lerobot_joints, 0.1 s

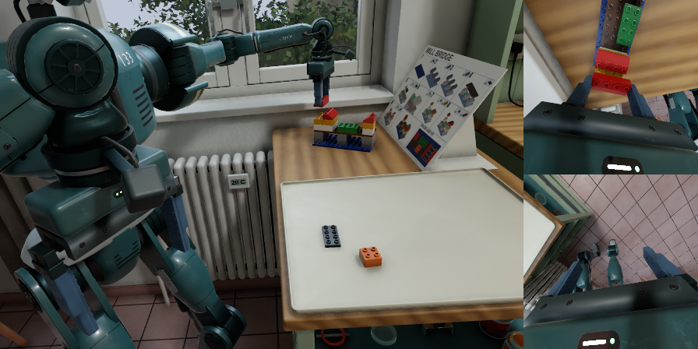R joints 79 44 -58 119 -85 115 -106, 376 -178 1075, 0 0 -100, 0 -100 0, 110. L joints 98 111 -91 81 -93 96 -26, 207 691 1001, 0 -1 -100, 7 -100 1, 62. Torso joints 417. Base. Camera 636 -314 1315, -50 73 -47, 84 53 -9
{"right_j1.pos": 78.6, "right_j2.pos": 44.4, "right_j3.pos": -58.1, "right_j4.pos": 119.3, "right_j5.pos": -85.3, "right_j6.pos": 114.7, "right_j7.pos": -106.3, "right_grip.pos": 100, "left_j1.pos": 97.6, "left_j2.pos": 110.9, "left_j3.pos": -90.7, "left_j4.pos": 81.0, "left_j5.pos": -93.3, "left_j6.pos": 96.1, "left_j7.pos": -25.8, "left_grip.pos": 57, "t1.pos": 416.8, "forward.pos": 0.0, "left.pos": 0.0, "turn_left.pos": 0.0}

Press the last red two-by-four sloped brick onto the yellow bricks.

{"right_j1.pos": 78.6, "right_j2.pos": 44.4, "right_j3.pos": -58.1, "right_j4.pos": 119.3, "right_j5.pos": -85.4, "right_j6.pos": 114.8, "right_j7.pos": -106.3, "right_grip.pos": 100, "left_j1.pos": 97.1, "left_j2.pos": 111.0, "left_j3.pos": -92.1, "left_j4.pos": 80.5, "left_j5.pos": -93.1, "left_j6.pos": 94.2, "left_j7.pos": -26.2, "left_grip.pos": 48, "t1.pos": 416.9, "forward.pos": -0.1, "left.pos": 0.1, "turn_left.pos": 0.0}
